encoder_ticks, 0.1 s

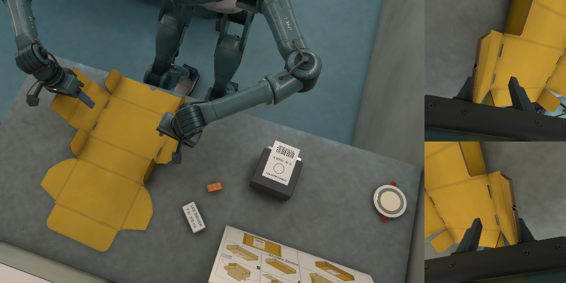R joints 91 41 -89 85 -75 78 -138, 526 -146 81, 0 35 -94, 1 -94 -35, 51. L joints 96 41 -96 87 -72 73 -136, 522 147 80, 1 -34 -94, 1 -94 34, 51. Torso joints 287. Base. Camera 802 394 1080, -30 -13 -95, -39 92 0
3079,2509,1040,3014,1199,2933,480,51,3136,2516,958,3038,1233,2884,503,51,287,0,0,2048

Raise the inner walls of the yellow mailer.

3112,2498,1021,3012,1173,2983,498,50,3168,2506,939,3038,1204,2932,523,50,287,0,0,2048
